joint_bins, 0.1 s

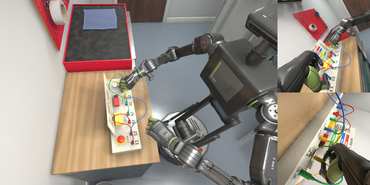R joints 11 37 -15 119 16 -50 -51, 550 -278 88, 78 -48 -41, 50 86 -6, 0, tips 18 37 106, 19 55 108, 6 45 62, -10 43 56, -22 42 51. L joints 64 49 -57 106 98 -50 -25, 486 75 182, 15 -36 -92, -31 87 -39, 15, tips 17 -26 106, 17 -68 108, 6 -43 74, -10 -40 66, -21 -39 59. Torso joints 470. Base. Camera 674 269 901, -23 -47 -85, -93 35 6

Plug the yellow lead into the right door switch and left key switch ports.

125 129 129 132 127 127 130 1 128 128 128 128 128 128 128 128 128 128 128 128 128 128 128 128 128 128 128 128 128 128 39 128 128 128 128 128 128 128 128 128 128 128 128 128 128 128 128 128 128 128
